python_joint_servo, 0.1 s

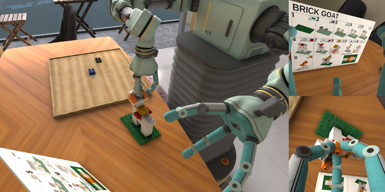R joints 90 8 -86 96 -128 113 135, 451 43 899, 1 2 -100, -10 99 2, 12, tips 0 -12 146, 14 8 146, -12 7 146. L joints -37 98 38 130 -161 54 24, 539 399 1049, 92 -2 -39, 31 -57 76, 142, tips 0 82 147, 71 -41 147, -71 -41 147. Torso joints 289. Base. Camera 718 524 1345, -38 -66 -65, -88 47 4
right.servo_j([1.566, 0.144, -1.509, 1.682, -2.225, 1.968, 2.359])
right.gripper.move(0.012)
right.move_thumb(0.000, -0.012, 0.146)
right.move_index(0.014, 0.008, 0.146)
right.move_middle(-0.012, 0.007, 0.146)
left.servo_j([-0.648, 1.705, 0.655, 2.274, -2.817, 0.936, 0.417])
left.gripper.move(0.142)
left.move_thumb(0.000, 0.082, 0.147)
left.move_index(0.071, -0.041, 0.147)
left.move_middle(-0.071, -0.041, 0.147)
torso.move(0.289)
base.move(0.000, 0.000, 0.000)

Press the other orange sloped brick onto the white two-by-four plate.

right.servo_j([1.566, 0.143, -1.511, 1.681, -2.224, 1.968, 2.357])
right.gripper.move(0.009)
right.move_thumb(0.000, -0.013, 0.146)
right.move_index(0.015, 0.008, 0.146)
right.move_middle(-0.013, 0.008, 0.146)
left.servo_j([-0.647, 1.704, 0.656, 2.275, -2.817, 0.938, 0.415])
